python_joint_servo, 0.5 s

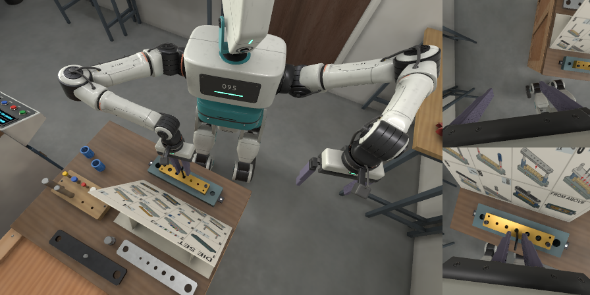R joints 105 45 -107 129 -92 71 91, 367 -128 85, 13 11 -99, -10 -99 -13, 30. L joints -21 131 37 99 -51 92 -150, 407 330 298, 0 0 -100, 0 -100 0, 128. Torso joints 284. Base. Camera 678 58 910, -47 -6 -88, -19 98 4
right.servo_j([1.840, 0.783, -1.864, 2.259, -1.604, 1.246, 1.580])
right.gripper.move(0.030)
left.servo_j([-0.369, 2.282, 0.645, 1.728, -0.898, 1.610, -2.610])
left.gripper.move(0.128)
torso.move(0.284)
base.move(0.000, 0.000, 0.000)

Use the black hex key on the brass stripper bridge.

right.servo_j([1.833, 0.783, -1.868, 2.260, -1.615, 1.241, 1.587])
right.gripper.move(0.000)
